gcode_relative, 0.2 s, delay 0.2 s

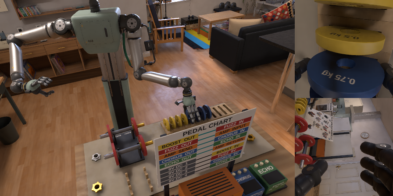R 441 -275 369, 18 98 4, -1 -4 100, 45, tips 0 -32 145, 23 31 146, 0 31 146, -23 31 147. L 430 580 69, 28 9 -96, -90 -31 -30, 92, tips 0 58 145, 23 -89 139, 0 -52 147, -23 -91 138. Base. Camera 1453 372 980, -81 -5 -59, -1 100 -8

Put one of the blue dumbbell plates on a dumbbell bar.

T1 G91 G1 X-0.5 Y-0.1 Z0.2 A0.0 B0.0 C0.0 S45.6
T2 G91 G1 X1.8 Y-7.9 Z41.9 A0.0 B0.0 C0.0 S77.0
T2 M100 (index) 0.0 3.3 1.9
